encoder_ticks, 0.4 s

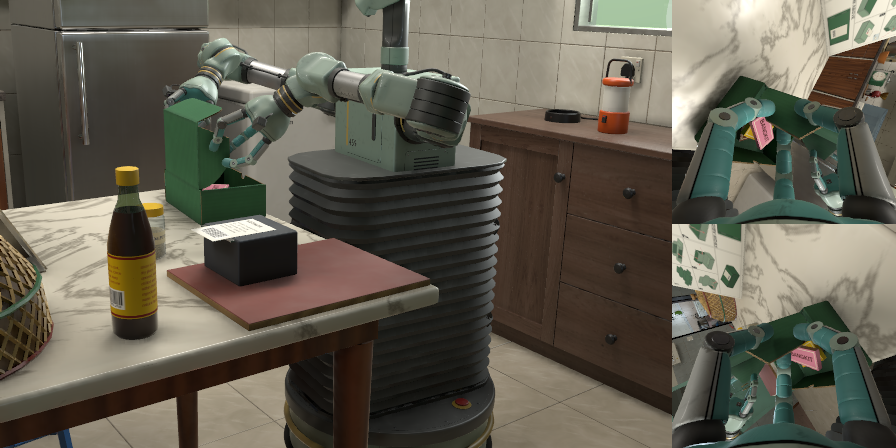R joints 109 56 -90 131 -126 66 60, 503 -135 151, 62 46 -63, -74 6 -67, 27, tips 0 -22 147, 18 10 147, -18 11 147. L joints 110 55 -91 133 -129 68 64, 500 129 151, 63 -45 -63, 73 8 67, 26, tips 0 22 147, 18 -10 146, -18 -11 146. Torso joints 136. Base. Camera 1073 1586 453, -48 -84 -27, -87 49 2
3283,2690,1019,3542,611,2804,2728,27,0,-22,147,18,10,147,-18,11,147,3295,2675,1007,3556,582,2818,2775,26,0,22,147,18,-10,146,-18,-11,146,136,0,0,2048

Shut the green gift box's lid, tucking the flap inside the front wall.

3277,2698,1020,3529,636,2784,2694,30,0,-23,147,20,12,147,-21,12,147,3291,2684,1009,3546,605,2800,2747,30,0,23,147,20,-12,146,-21,-12,147,136,0,0,2048
